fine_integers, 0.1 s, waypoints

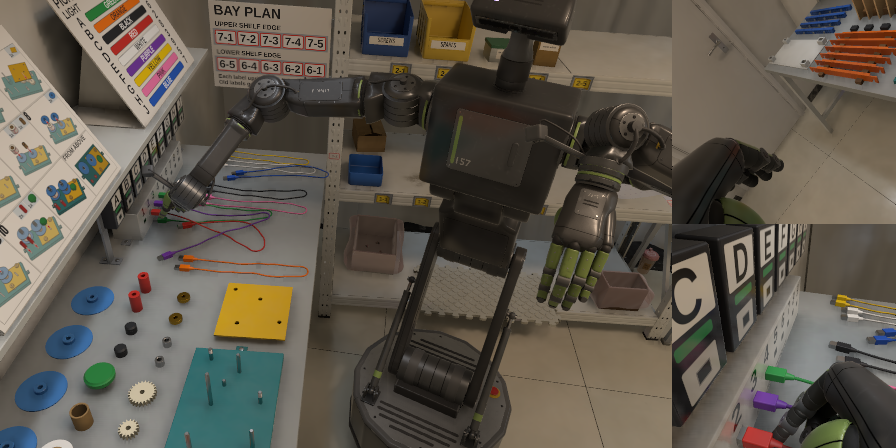R 301 -750 44, 16 -53 -83, -94 -35 4, 0, tips 14 38 124, 16 56 126, 7 43 73, -10 41 65, -21 39 58. L 460 177 372, 0 0 -100, -100 0 0, 96, tips 15 12 123, 21 -106 124, 4 -106 125, -13 -107 122, -28 -104 102. Base. Camera 1153 124 889, -73 -32 -60, -44 90 6
30051,-75025,4405,22233,-15304,6429,0,1428,3769,12403,1603,5569,12557,665,4328,7304,-977,4059,6498,-2123,3943,5831,46043,17742,37232,22217,-22194,-27,9600,1507,1199,12309,2109,-10564,12424,398,-10618,12530,-1254,-10691,12154,-2814,-10436,10223,0,0,0

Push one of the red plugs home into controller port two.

30160,-75188,4362,22229,-15293,6459,8,1729,5401,11691,1975,3655,11705,663,4324,7144,-979,4059,6339,-2102,3941,5663,46097,17659,37221,22219,-22192,-4,9600,1507,1199,12309,2109,-10564,12424,398,-10617,12530,-1254,-10691,12154,-2814,-10436,10223,44,-63,0
